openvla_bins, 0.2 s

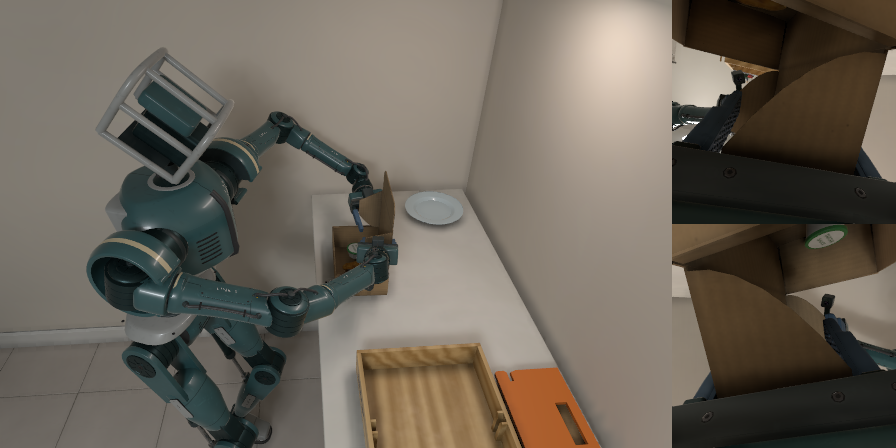R 126 54 1368, 12 -28 95, -99 -5 11, 75. L 122 3 1439, 24 81 -53, 97 -16 20, 82. Base. Camera 1825, 0 -80 -60

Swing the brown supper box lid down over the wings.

124 130 129 130 139 116 163 124 130 129 129 137 114 190 128 128 128
